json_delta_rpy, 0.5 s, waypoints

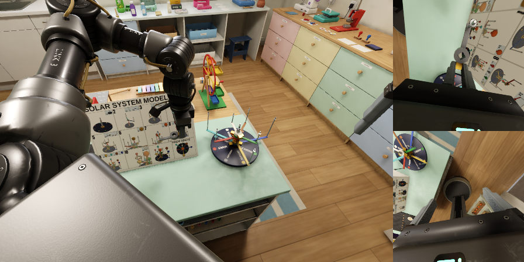R 440 -120 472, 0 0 -100, 0 -100 0, 110. L 429 346 196, -3 2 -100, 62 79 0, 15. Base. Head 36 48. Camera 113 46 683, 54 39 -74, 59 -81 0

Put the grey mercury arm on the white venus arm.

{"right": {"position": {"x": 0.8, "y": 0.1, "z": -0.3}}, "left": {"position": {"x": 171.8, "y": -108.9, "z": -0.8}, "rotation": {"roll": 1.8, "pitch": 1.8, "yaw": 32.2}, "grip": 0.06}, "base": {"forward": 0.0, "left": 0.1, "turn_left": 0.0}}
